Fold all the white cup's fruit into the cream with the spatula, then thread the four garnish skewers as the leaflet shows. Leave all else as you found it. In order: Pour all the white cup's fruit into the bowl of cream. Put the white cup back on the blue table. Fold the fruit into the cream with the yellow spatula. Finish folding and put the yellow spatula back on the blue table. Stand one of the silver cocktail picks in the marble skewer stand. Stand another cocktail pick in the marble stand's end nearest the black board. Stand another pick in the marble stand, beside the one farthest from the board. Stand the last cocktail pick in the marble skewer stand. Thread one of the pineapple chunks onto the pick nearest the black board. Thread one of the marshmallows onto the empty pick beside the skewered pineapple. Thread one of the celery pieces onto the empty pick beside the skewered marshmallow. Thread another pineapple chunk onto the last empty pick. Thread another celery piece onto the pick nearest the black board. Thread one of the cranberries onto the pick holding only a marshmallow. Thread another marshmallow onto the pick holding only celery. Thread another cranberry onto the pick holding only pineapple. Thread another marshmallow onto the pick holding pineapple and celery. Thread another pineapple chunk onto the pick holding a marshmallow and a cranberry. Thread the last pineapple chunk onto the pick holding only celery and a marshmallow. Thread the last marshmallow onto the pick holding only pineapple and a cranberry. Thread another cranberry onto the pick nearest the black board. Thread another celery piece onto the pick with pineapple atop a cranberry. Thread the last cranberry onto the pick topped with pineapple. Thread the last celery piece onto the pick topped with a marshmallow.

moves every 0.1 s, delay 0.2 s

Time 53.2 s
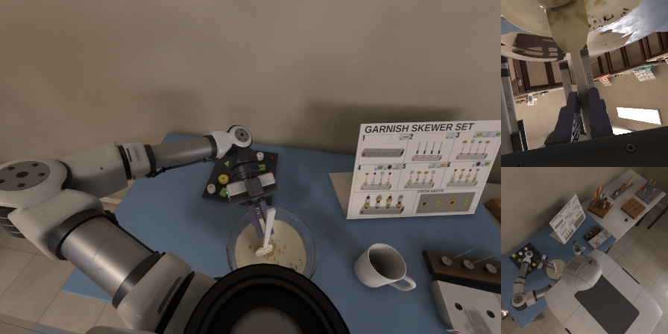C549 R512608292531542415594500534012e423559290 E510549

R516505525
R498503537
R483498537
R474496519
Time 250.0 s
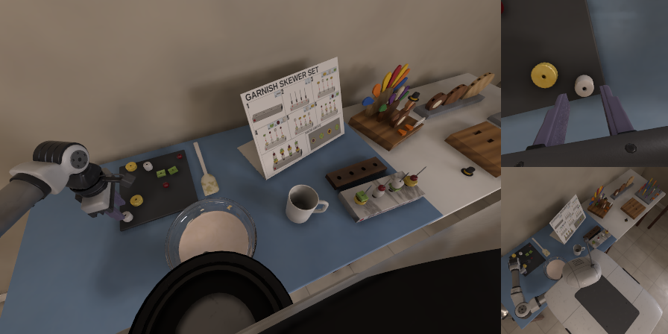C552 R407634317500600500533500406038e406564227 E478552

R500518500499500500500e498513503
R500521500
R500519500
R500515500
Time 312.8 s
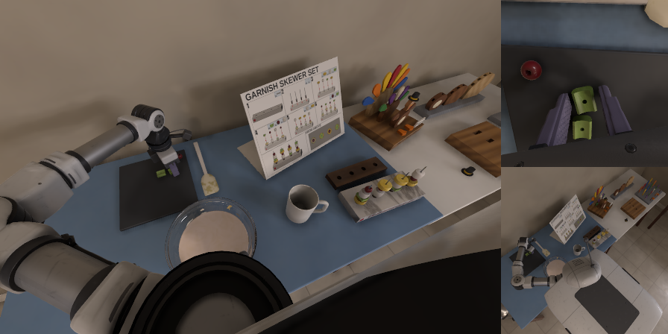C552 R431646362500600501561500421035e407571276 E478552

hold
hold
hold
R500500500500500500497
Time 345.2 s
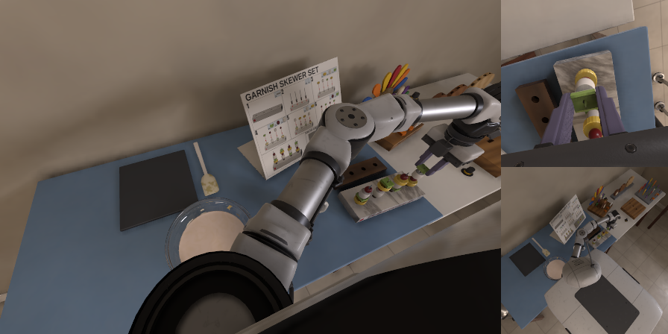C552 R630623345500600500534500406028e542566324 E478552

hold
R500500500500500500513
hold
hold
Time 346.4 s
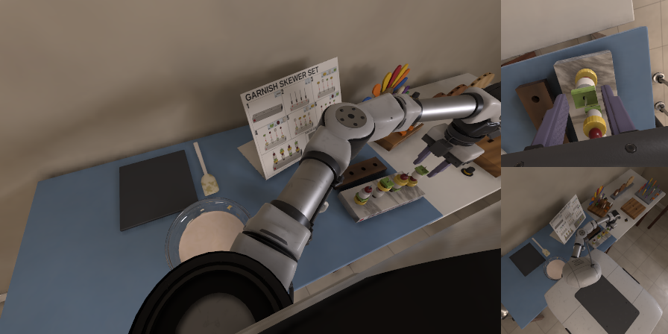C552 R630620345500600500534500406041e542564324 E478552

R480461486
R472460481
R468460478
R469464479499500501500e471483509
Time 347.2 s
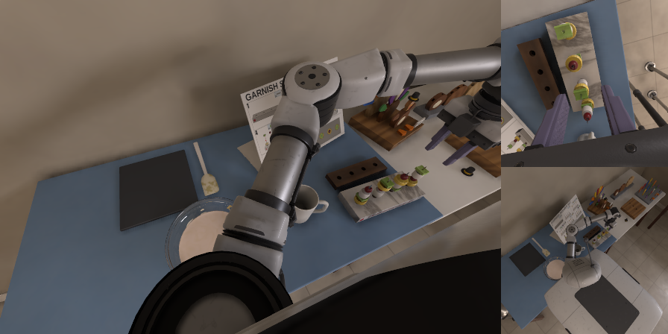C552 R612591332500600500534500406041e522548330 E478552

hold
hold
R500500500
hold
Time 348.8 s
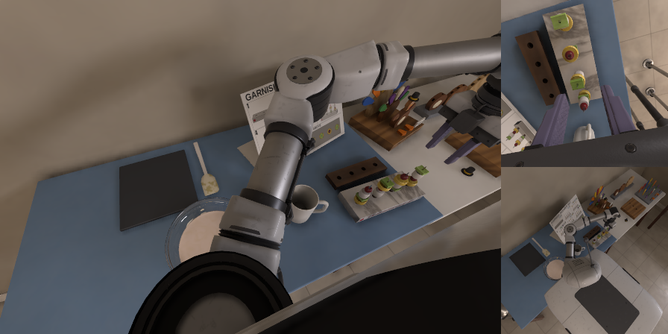C552 R610588331500600500534500406041e521547330 E478552

hold
hold
hold
hold
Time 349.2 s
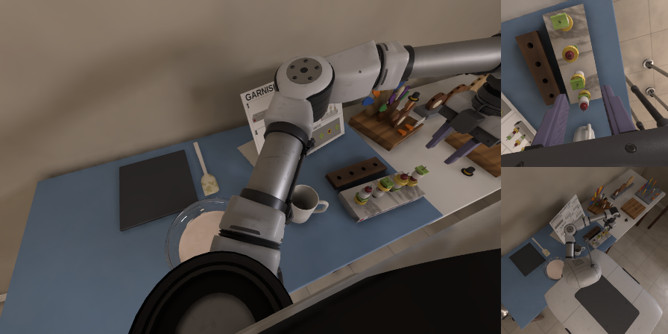C552 R610588331500600500534500406041e521547330 E478552

done
